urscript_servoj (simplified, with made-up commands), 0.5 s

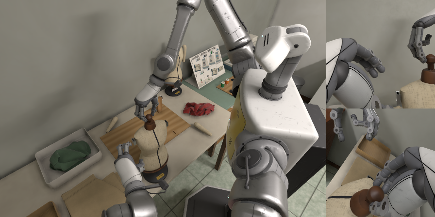R joints 143 48 -145 135 11 -10 125, 470 -10 495, 0 0 -100, 65 76 0, 25, tips 15 31 135, 26 74 136, 7 70 135, -11 44 71. L joints 51 92 -68 127 -122 -16 -122, 476 165 458, 15 -80 -59, -74 30 -60, 61, tips 12 -13 134, 25 -89 135, 7 -89 136, -11 -44 71. Torso joints 916. Base. Camera 260 516 1063, 19 -70 -69, -97 -24 -3
right: servoj([2.4981, 0.8350, -2.5298, 2.3542, 0.1951, -0.1763, 2.1870])
right: rq_move(195)
right: set_thumb([0.015, 0.031, 0.135])
right: set_index([0.026, 0.074, 0.136])
right: set_middle([0.007, 0.070, 0.135])
right: set_ring([-0.011, 0.044, 0.071])
left: servoj([0.8833, 1.6083, -1.1871, 2.2093, -2.1377, -0.2730, -2.1280])
left: rq_move(106)
left: set_thumb([0.012, -0.013, 0.134])
left: set_index([0.025, -0.089, 0.135])
left: set_middle([0.007, -0.089, 0.136])
left: set_ring([-0.011, -0.044, 0.071])
set_torso([0.916])
set_base([0.000, 0.000, 0.0000])

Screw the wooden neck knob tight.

right: servoj([2.1715, 0.8911, -2.2450, 1.9274, -0.1080, 0.7090, 1.4984])
right: rq_move(161)
right: set_thumb([0.014, 0.024, 0.134])
right: set_index([0.025, 0.078, 0.135])
right: set_middle([0.007, 0.078, 0.135])
right: set_ring([-0.011, 0.043, 0.071])
left: servoj([0.8827, 1.6121, -1.1886, 2.2104, -2.1403, -0.2780, -2.1253])
left: set_thumb([0.013, -0.012, 0.133])
left: set_middle([0.006, -0.090, 0.135])
left: set_ring([-0.011, -0.044, 0.072])
set_base([0.000, 0.000, 0.0001])
